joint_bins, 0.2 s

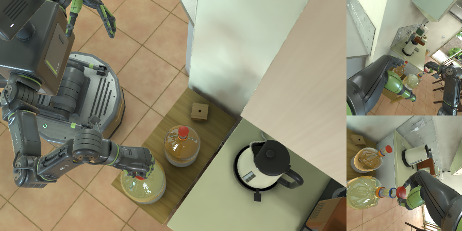R joints 121 53 -74 74 80 -94 -16, 532 -400 386, 17 -37 -91, 90 44 -1, 21, tips 14 21 124, 15 70 125, 7 45 63, -11 43 56, -22 42 51. L joints 125 16 -45 102 -101 97 -45, 322 -73 542, 19 -88 -43, -96 -25 10, 96, tips 15 12 123, 21 -106 124, 4 -106 125, -13 -107 122, -28 -104 102. Torso joints 41. Base. Camera 653 -532 1399, -6 30 -95, 98 20 0

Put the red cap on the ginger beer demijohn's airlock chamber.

128 128 128 129 128 128 129 15 128 128 128 128 128 128 128 128 128 128 128 128 128 128 128 128 128 128 128 128 128 128 255 128 128 128 128 128 128 128 128 128 128 128 128 128 128 128 128 128 128 128
